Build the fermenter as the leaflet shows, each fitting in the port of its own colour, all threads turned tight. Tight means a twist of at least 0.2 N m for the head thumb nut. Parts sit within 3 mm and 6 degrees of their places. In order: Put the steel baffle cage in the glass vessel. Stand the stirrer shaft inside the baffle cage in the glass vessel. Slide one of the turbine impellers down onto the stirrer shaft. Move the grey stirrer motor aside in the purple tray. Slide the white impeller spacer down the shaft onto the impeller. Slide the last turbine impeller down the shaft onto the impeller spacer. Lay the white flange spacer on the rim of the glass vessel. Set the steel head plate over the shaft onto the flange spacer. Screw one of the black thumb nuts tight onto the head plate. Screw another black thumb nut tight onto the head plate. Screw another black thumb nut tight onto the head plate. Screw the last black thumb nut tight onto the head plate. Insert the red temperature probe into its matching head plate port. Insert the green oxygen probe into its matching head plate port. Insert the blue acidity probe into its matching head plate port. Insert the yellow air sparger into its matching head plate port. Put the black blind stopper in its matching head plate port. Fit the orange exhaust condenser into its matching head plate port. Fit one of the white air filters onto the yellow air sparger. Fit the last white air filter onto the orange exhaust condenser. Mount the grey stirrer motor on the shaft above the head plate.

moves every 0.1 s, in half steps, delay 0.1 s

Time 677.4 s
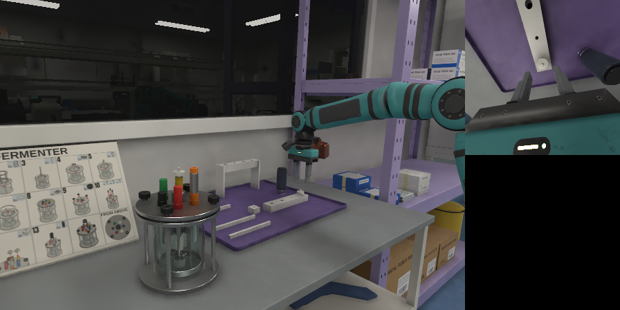C511 R570583551500600499435500576043

hold
hold
R498496496
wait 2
R498498498
hold
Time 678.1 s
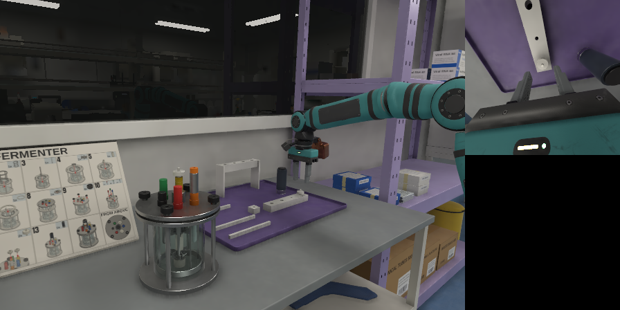C511 R570583550500600500435500576043

hold
R500516496
R500536496
R500554496
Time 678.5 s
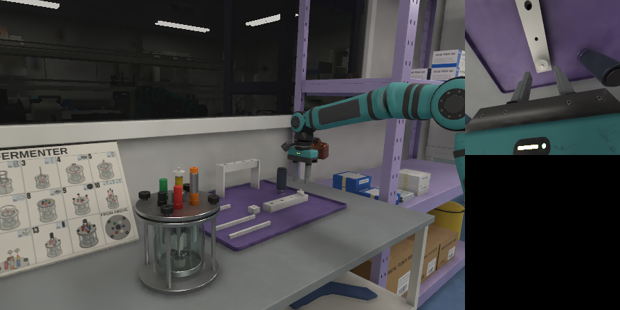C511 R569584550500600500435500576043

R500558498
R500552498
R500538498
R500522498
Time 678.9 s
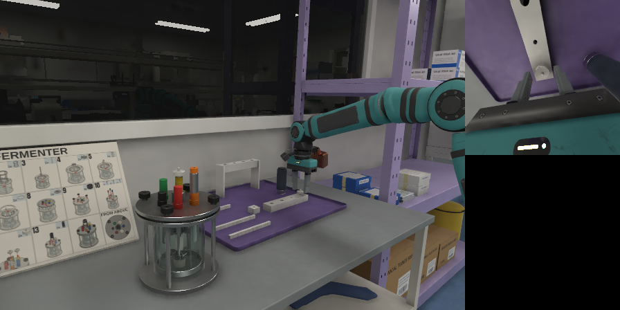C511 R569593550500600499435500576043

hold
hold
hold
hold
R502498498502500500460
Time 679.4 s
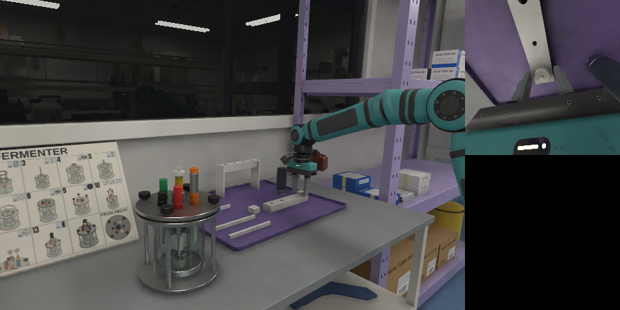C511 R569596550500600500435500576043

R502498498502500500460
R500498498500500500467
hold
R498484494
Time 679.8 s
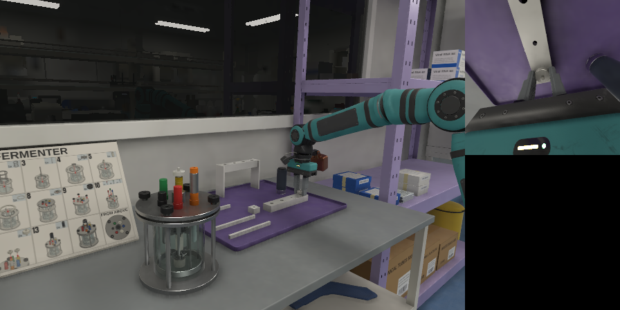C511 R569596550500600500435500576026

R495458488
R484428471
R465404442
R447398417
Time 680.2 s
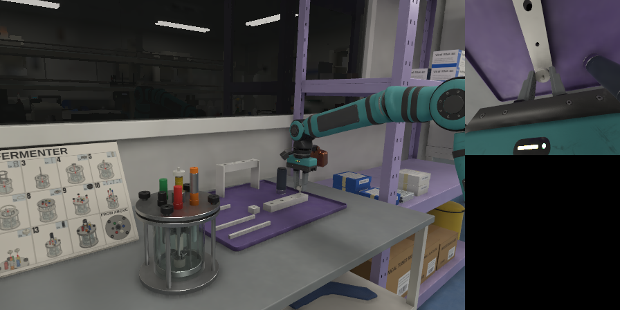C511 R568589548500600500435500576026

R434402396500502500500
R423412382
R419424375
R416432371
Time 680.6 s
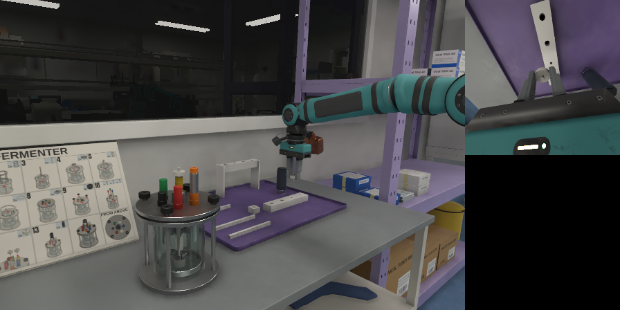C511 R557574532500600500435500576026

R416438367
R416442367
R414442365500502502500
R414444365
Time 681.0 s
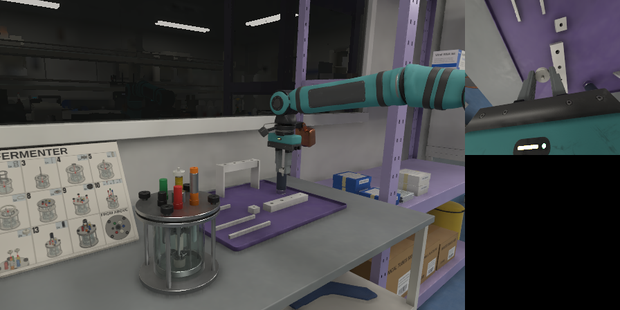C511 R543564511500600500436500576026

R414444365
R416444367
R414444367
R414444367
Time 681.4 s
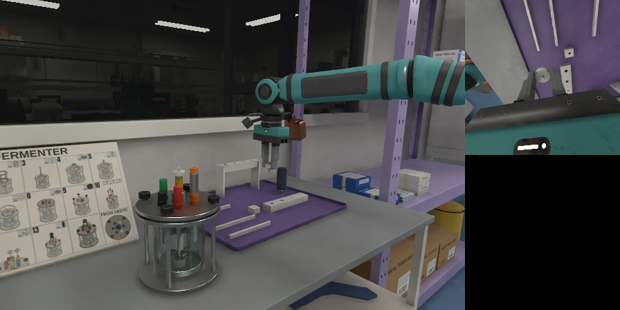C511 R529555489500600501436499577026

R414444365498502500500
R414444367
R414444367
R414444367
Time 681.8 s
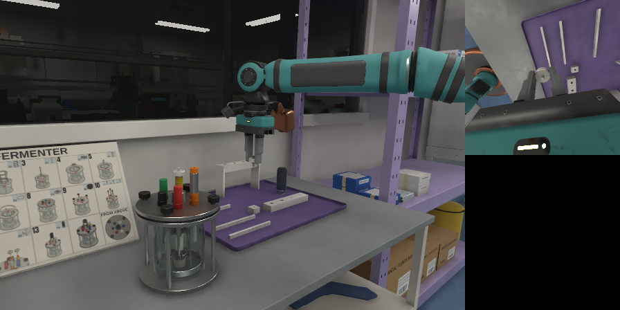C511 R515546468500600501437499578026

R416444367
R416444367498502502500
R416446365
R416448367
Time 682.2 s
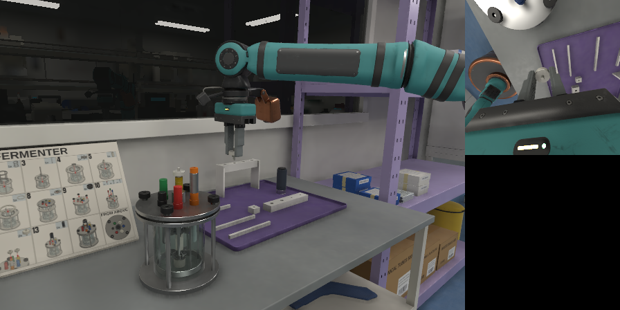C511 R501537446500600501437499578026

R416454369
R421462378
R430474392
R445488413
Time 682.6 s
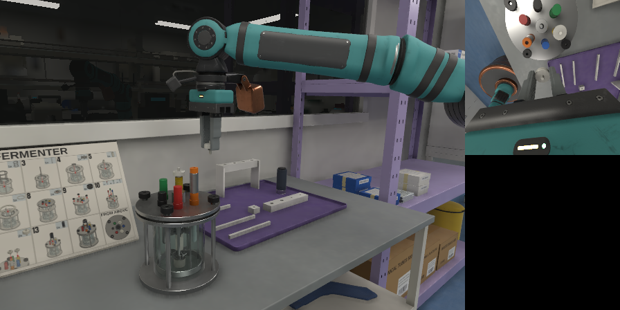C511 R488530425500600501438499578026

R462502438
R480508463
R491506482
hold
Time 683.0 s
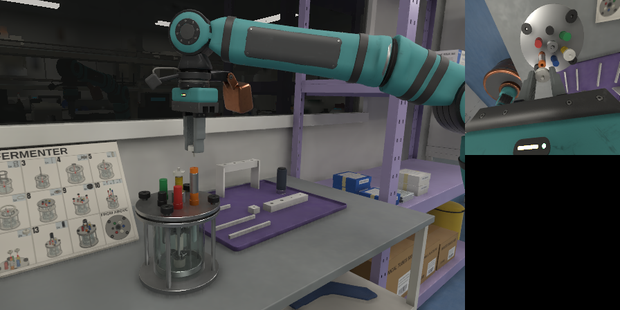C511 R482531416500600500438499578026

hold
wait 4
R504498502
R506498502
hold
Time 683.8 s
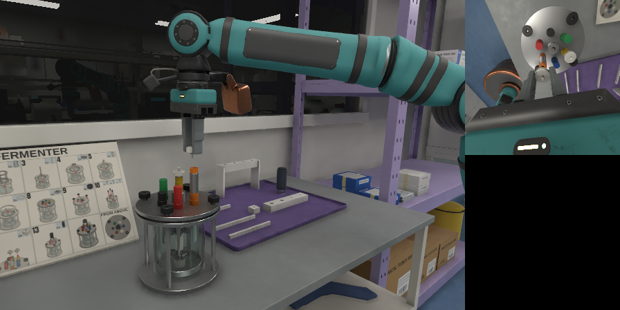C511 R481531415500600500438500578026

hold
hold
hold
R504506500
R504514500
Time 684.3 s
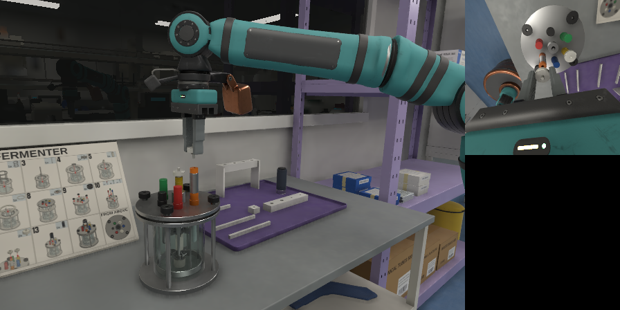C511 R481531415500600500438500578026

R504518500
R504516500
hold
hold
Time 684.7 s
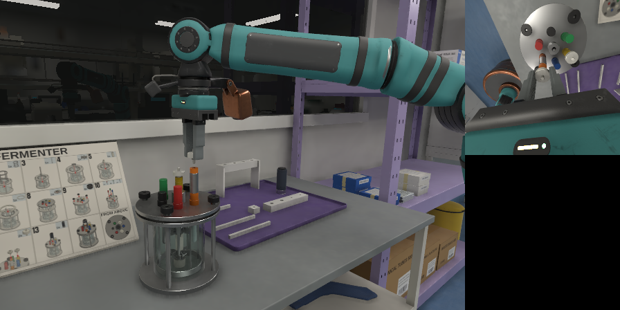C511 R482534415500600500438500578026

R502500500
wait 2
R504500500
R504504500
R504508500
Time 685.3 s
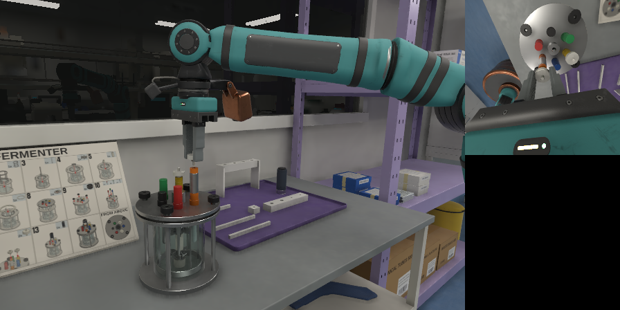C511 R481535415500600500438500578026

R502510500
R502510500
R504510500
R504508500
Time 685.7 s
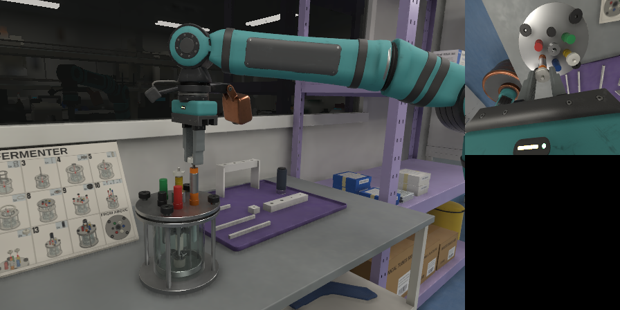C511 R481537416500600500438500578026

hold
hold
R502498500
hold
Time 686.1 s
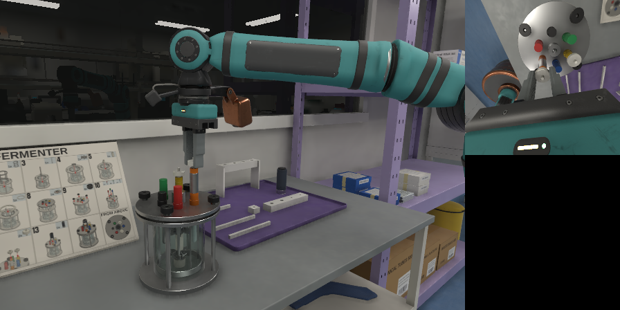C511 R481538416500600500438500578026

hold
R504498500498500500510
R504498500498500500509
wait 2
R504482504
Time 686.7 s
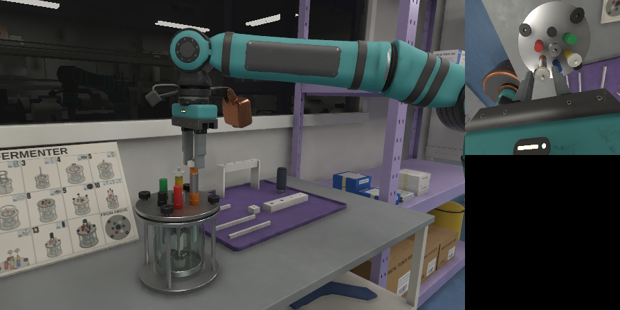C511 R482539416500600499438500578035

R509460514
R523442543
R543440582500502500500
R559456619500504502500
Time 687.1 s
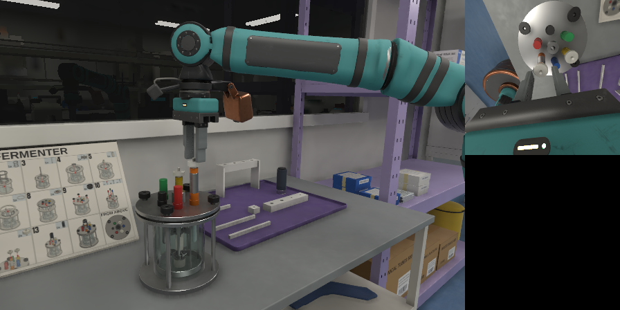C511 R482534418500600499438500578035

R568478640498506502500
R573500650498508504503
R573516652498508504500
R575526654498510504500
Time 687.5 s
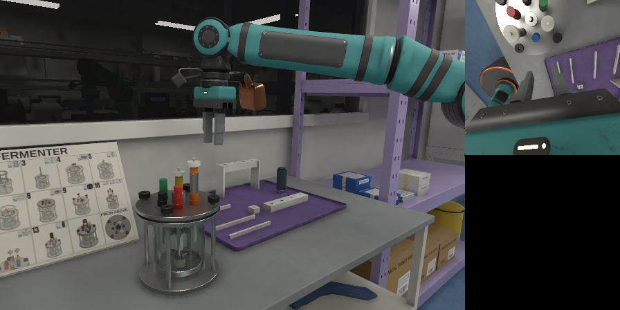C511 R492529438498600498440500580039

R575528652498510504500
R573532652498510504505
R573532652498510504500
R573534654498510504500
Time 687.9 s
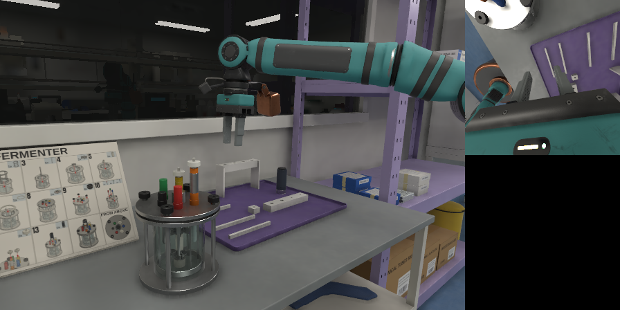C511 R503534463496600496444501583043

R573534654498510504500
R573534654500510504505
R573534654500510504500
R575534652500510504503
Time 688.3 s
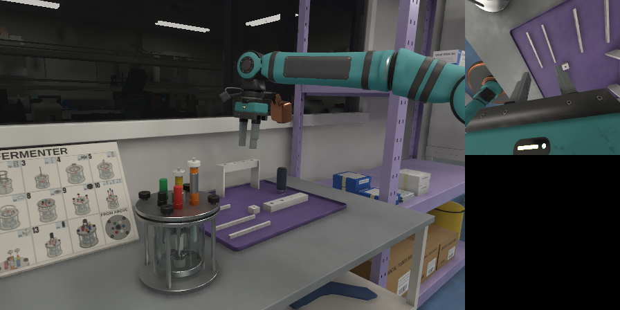C511 R514540488493600495449501586048

R573534654498510504500
R573532654498510506500
R573534654498510504500
R573534652500510504505
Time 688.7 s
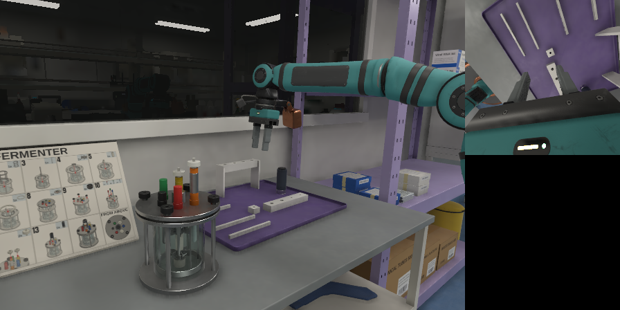C511 R526545513490599494453501588051

R573534652500510504500
R571534652500510504500
R571536652498510504500
R571540650498508504503
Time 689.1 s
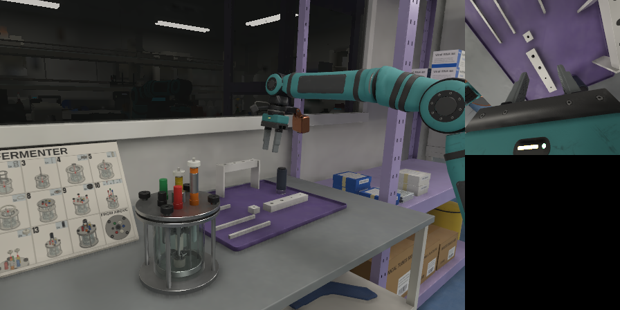C511 R537551537487599494458500591056

R569546648500508504500
R564548634500506504500
R555550615
R543548586
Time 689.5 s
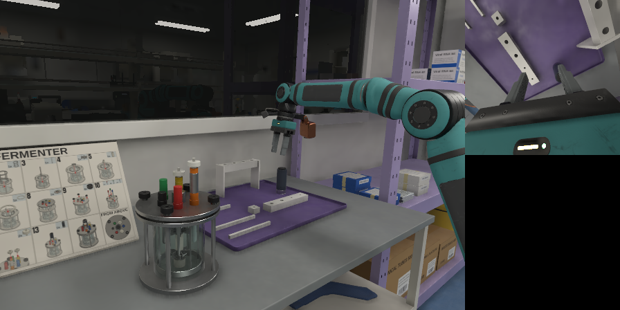C511 R548558562484599493462501593059

R527544554502502500500
R516532529
hold
R502506502
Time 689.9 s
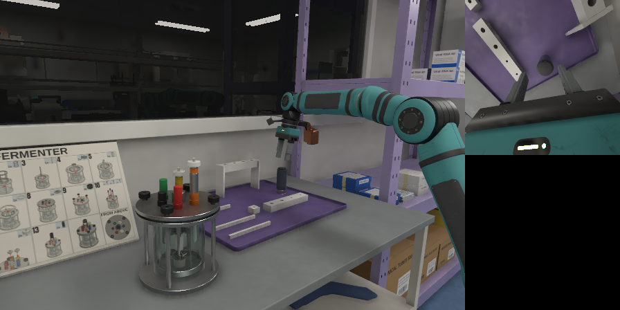C511 R554566573484598493463500593059

hold
hold
hold
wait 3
R498496496
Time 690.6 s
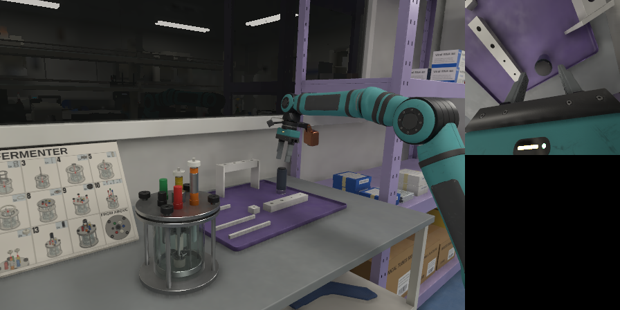C511 R554567574484598494463500593059

hold
hold
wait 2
R500518498
R500538498
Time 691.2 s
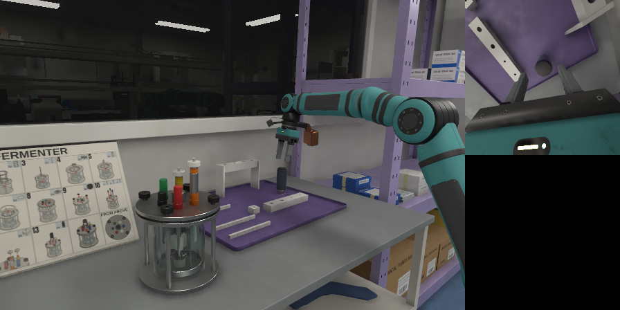C511 R554567574484598494463500593059

R500558498
R500564498
R500556498
R500540498
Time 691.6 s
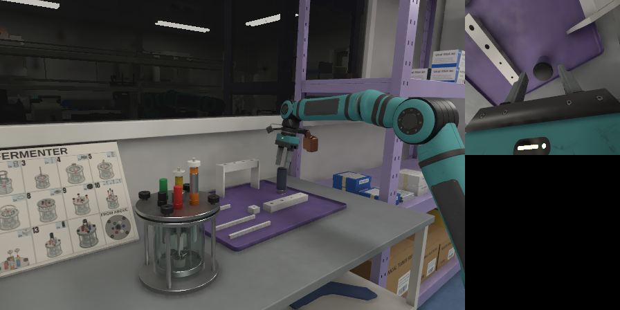C511 R554575574484598494463500593059

R500522498
hold
hold
hold
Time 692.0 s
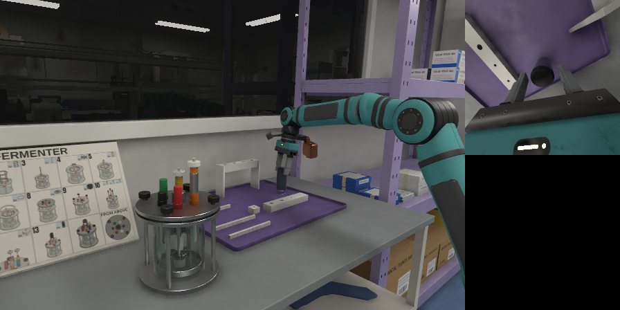C511 R554580574484598494463500593059

hold
R500498496500500500460
R500498496500500500460
R500498498500500500460
R500496498500500500460
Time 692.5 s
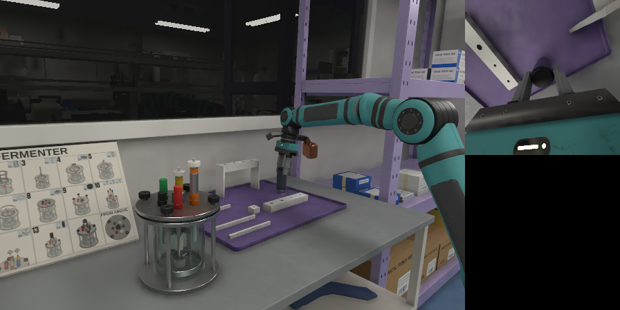C511 R554581574484598494463500593041

hold
hold
R497486490
R489466477
R475444449
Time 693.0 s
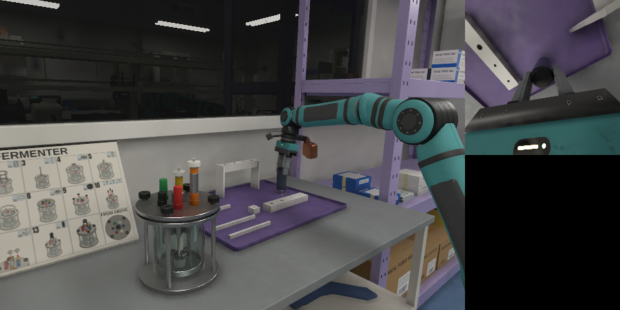C511 R553581574484598493463500593041

R459424418
R444418391
R435418376
R430422368
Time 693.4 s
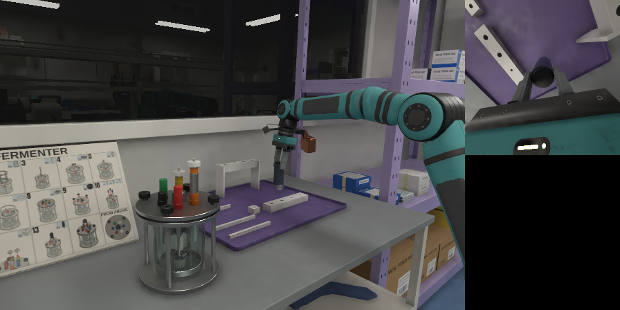C511 R548571563484598494463500593041

R430426366
R430430364
R430430362
R430432362
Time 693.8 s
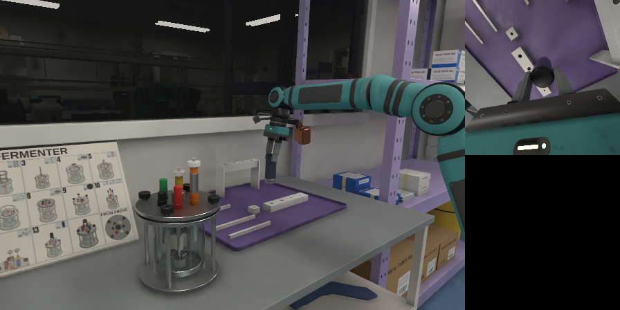C511 R537560542484599494463500593041

R428434362
R428434362
R428432362
R428432362
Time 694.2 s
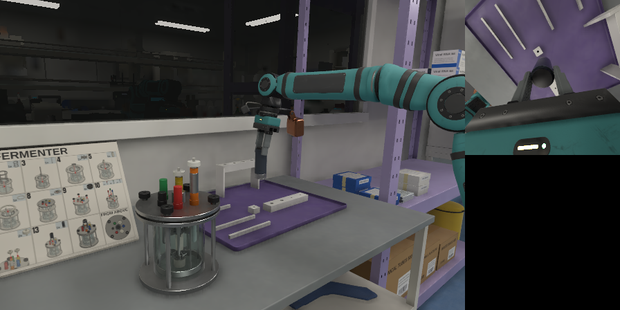C511 R525550520484599494463500593041

R428432362
R428432362
R430432362
R430432362
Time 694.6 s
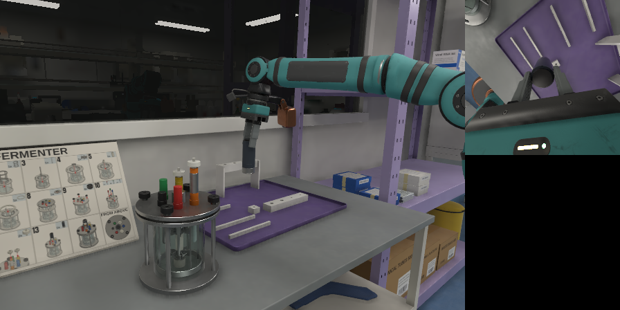C511 R513539498484599494464500593041

R430432362
R430434362
R430432364
R430432364
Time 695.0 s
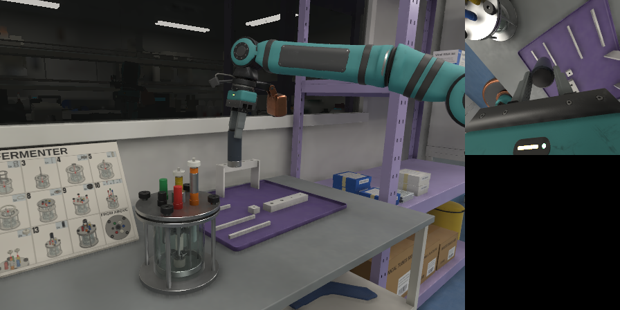C511 R502529476484599494464500593041

R430432364
R428434362
R428436362
R428438364
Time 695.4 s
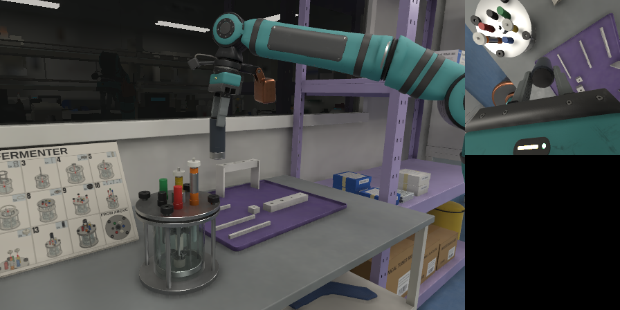C511 R490519454484599494464500593041

R430440366
R436450374
R443464387
R455480410
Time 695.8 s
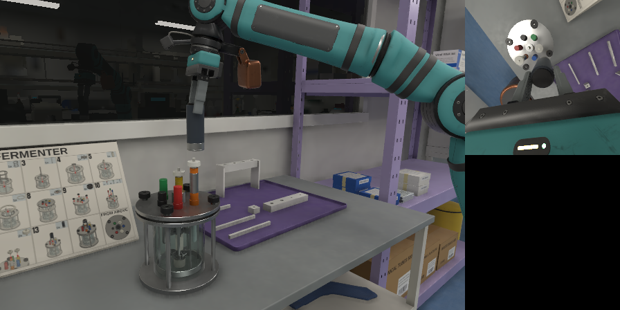C511 R478510432484599494464500593041

R468496436
R482504461
hold
hold
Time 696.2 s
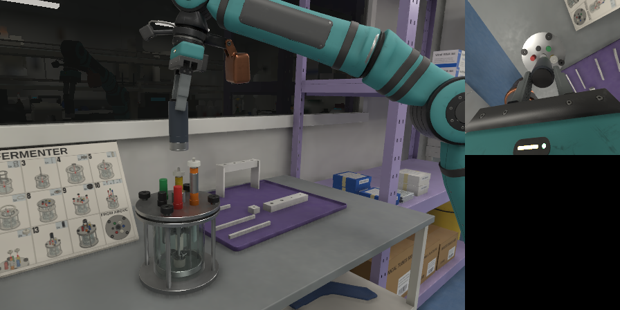C511 R472509420484599494463500593041

hold
R502496500500502500500
hold
hold
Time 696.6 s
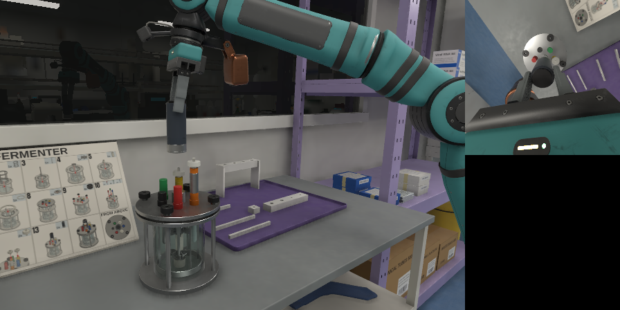C511 R471510419484599494464500593041

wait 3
R506494500
R508494502
hold
hold
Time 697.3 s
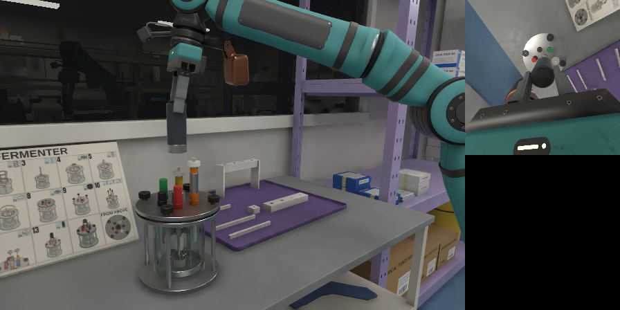C511 R472510419484599494464500593041

hold
hold
R504516500
R504538500
R504560500
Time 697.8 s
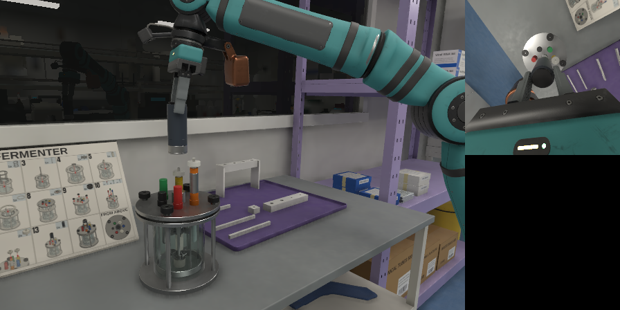C511 R472511419484599494464500593041

R504570500
R504572500
R504570500
R504556500
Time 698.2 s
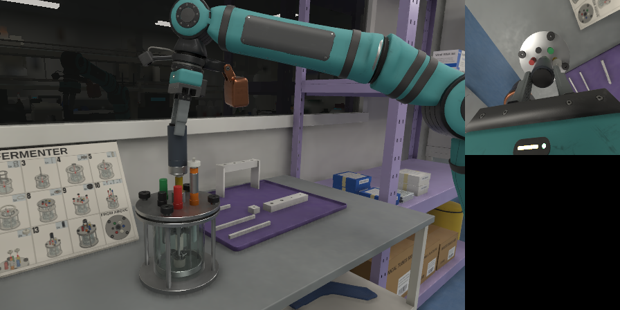C511 R472523419484598494464500593041

R504540500
R506520500
hold
hold
